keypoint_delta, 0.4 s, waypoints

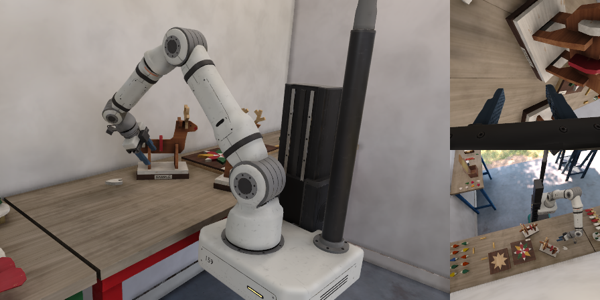R -265 362 1223, 41 79 46, 14 -55 82, 62. Base. Camera 490, 1 26 97, 100 -5 0

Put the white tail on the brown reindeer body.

R392533517535486457486536470 B500500500
